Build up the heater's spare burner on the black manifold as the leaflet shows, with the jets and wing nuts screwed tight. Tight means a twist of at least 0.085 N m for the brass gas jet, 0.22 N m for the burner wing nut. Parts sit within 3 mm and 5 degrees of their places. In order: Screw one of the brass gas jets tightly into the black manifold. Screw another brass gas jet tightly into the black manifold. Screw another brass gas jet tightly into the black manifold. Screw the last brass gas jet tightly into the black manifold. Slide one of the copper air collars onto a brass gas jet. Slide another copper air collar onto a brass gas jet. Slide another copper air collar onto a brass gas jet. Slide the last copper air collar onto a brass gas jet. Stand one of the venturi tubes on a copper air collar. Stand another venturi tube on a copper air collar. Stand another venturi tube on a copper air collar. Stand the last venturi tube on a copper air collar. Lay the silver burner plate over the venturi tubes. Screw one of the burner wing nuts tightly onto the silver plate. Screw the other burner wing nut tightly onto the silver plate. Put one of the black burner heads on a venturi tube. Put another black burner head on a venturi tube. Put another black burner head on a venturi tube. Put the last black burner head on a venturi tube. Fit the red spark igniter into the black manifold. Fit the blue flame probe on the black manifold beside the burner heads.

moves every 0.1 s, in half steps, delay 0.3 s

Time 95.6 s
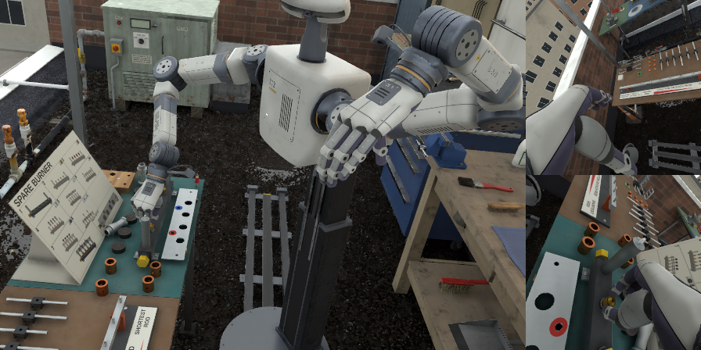C531 R435728536499600500464500407003t515534624i515560625m507545563r490543556l478542551e434640632 L543585402500600500587500550096t515512623i521394624m504394625r487393622l472396602e623574456

R499502502502520501500
R499504502500520500500
R499504502500520500500
R501502498500520500500e517532503
R503502495500520500500e544570516
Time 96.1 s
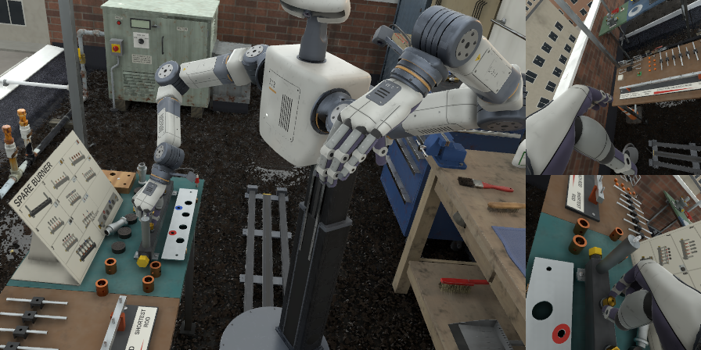C531 R435728536499600500450500414003t515534624i515560625m507545563r490543556l478542551e436644632 L543585402500600500587500550096t515512623i521394624m504394625r487393622l472396602e623574456

R501502498500518500500e569596528
R500502500500512500500e580598525
R498504503500508500500e572576519
R497504505e542540511
hold
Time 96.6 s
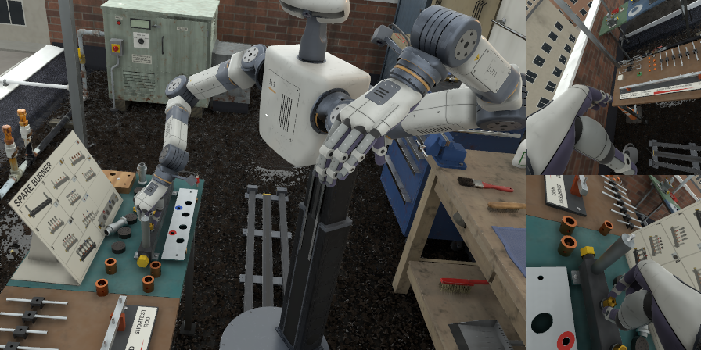C531 R435728536499600500436500423004t514534624i516560625m507545563r490543556l478542551e444657635 L543585402500600500587500550096t515512623i521394624m504394625r487393622l472396602e623574456

hold
hold
R500500504
R501496503
R499496502
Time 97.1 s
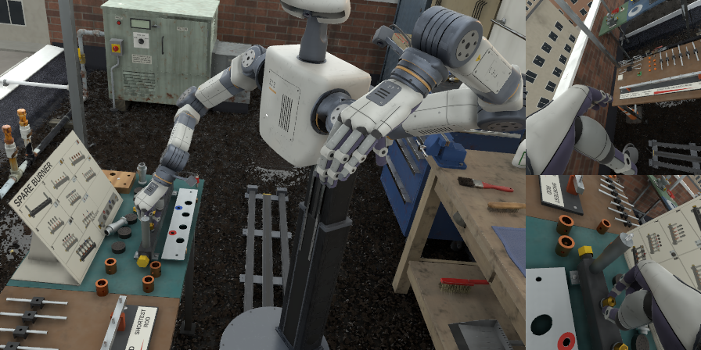C531 R435728536499600500434499425004t515534624i516560625m507545563r490543556l478542551e453667637 L543585401500600500587500550096t515512623i521394624m504394625r487393622l472396602e623574456

hold
hold
R501500503t502511497i502490497
R501502503t501504499i501496499
Rt500499500i500501500
R501496503501500498500t500496500i499503500
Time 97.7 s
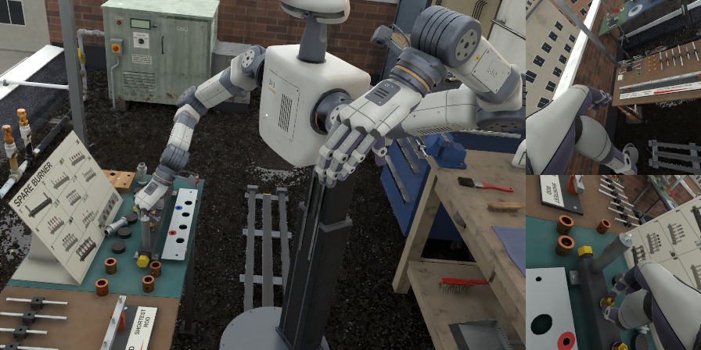C531 R435728536499600500434500425004t515534624i515560625m507545563r490543556l478542551e453667637 L543585401500600500587500550096t515512623i521394624m504394625r487393622l472396602e623574456

R501484503t500495500i499504500
R499470502t500493500i500505499m500498503r500498504l501498503
R500454500500498500500i500505499m500499503r500499503l500499503
R501440503500496500500i500502500m499499507r500498506l500499504
R504422509500488500500t500499500m499499507l500499502
R505410519500480500500m500500503r500500504l501498504
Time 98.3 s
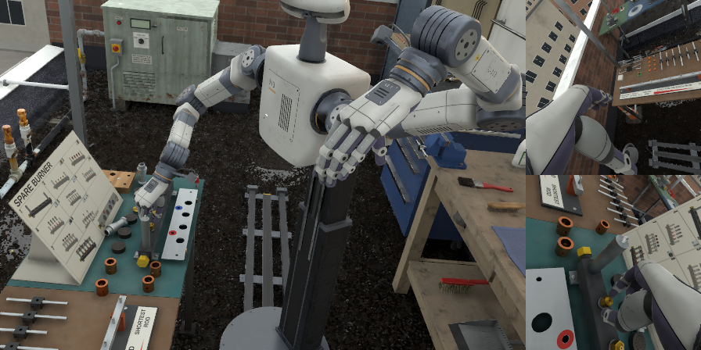C531 R435725537500600500434500425011t515529624i515566626m507545563r490543557l478542552e453666638 L543585402500600500587500550096t515512623i521394624m504394625r487393622l472396602e623574456

R508406526500474500500m500500502r500500502l501499504
R508408526501472498500i500499500m500500502r500500502l501499503
R508420523501474498500m500500502r500500502l500500502
R506436517501480498500m500500502r500500502
R504466509499488497500m500500502r500499501
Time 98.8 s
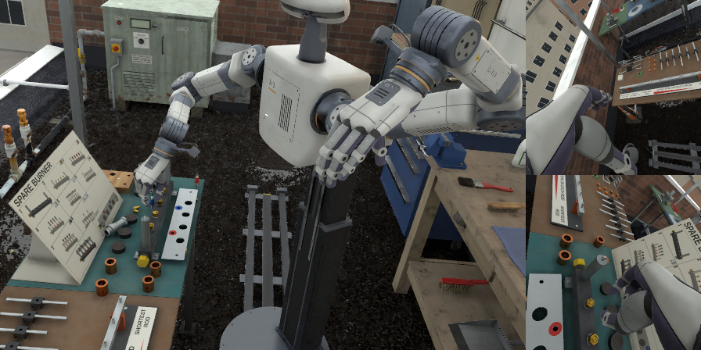C531 R436705540499600500445500417015t515526624i515568626m506543570r490541563l479539558e448654644 L543585401500600500587500550096t515512623i521394624m504394625r487393622l472396602e623574456

R499488502m500501502r500499501
R498500499500500500500
hold
hold
hold
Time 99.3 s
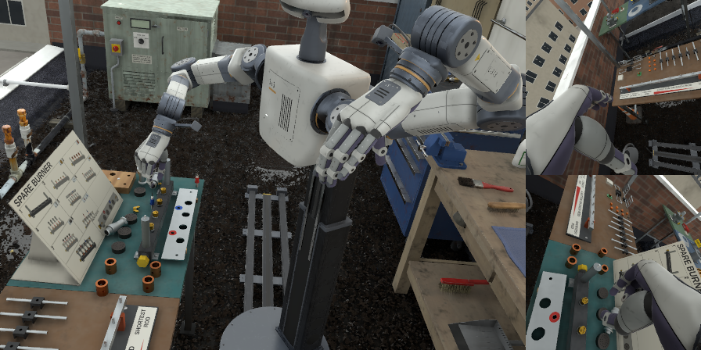C531 R438691544500600500458501409015t515526624i515568626m506543574r490540566l478539560e446644649 L543585402500600500587500550096t515512623i521394624m504394625r487393622l472396602e623574456

R503500499499500497500
R506500497497502494500
R513498494494506490500
R519498490491508483500
R529494486488512477500
R535492483485516470500e503496506
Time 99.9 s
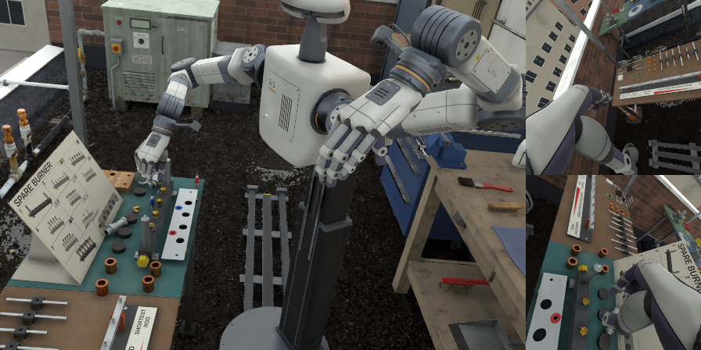C531 R438691543502600500457501410015t515526624i515568626m506544574r490540566l478539560e446645649 L543585402500600500587500550096t515512623i521394624m504394625r487393622l472396602e623574456

R540488479481518464500e501494505
R543482477479522456500e503494506
R549476475479524449500e505498507
R550470473477528443500e505496507
R550464473477530436500e506496510
